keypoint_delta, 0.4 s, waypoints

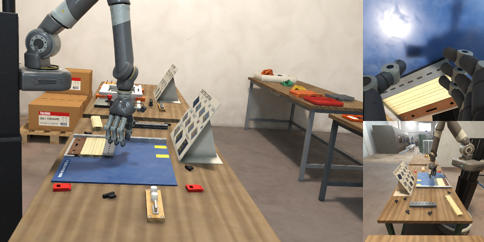R -213 464 1559, 0 100 0, -40 0 -92, 63, tips 0 -44 176, 30 42 179, 0 42 178, -30 43 178. Base. Camera 541, 2 23 97, 100 -9 0

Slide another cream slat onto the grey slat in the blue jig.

R490496580433500506567500497t500500500i500500500m500500500r500500500 B500500500
